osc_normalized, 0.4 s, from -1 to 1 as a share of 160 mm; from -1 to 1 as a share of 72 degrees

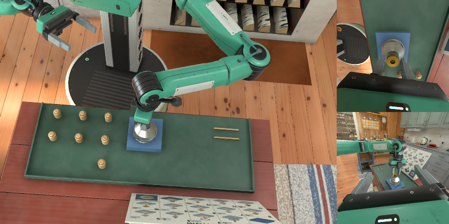R 408 39 317, 35 93 -7, 91 -32 25, 110. L 538 280 127, 0 -1 -100, 100 0 0, 39. Base. Camera 1094 403 1233, -48 -5 -88, -22 97 7

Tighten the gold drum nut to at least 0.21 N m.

[0.000, 0.000, 0.000, 0.000, 0.000, 0.000, -1.00, 0.000, 0.000, 0.000, 0.000, 0.000, 0.003, 0.99, 0.000, 0.000, 0.000]
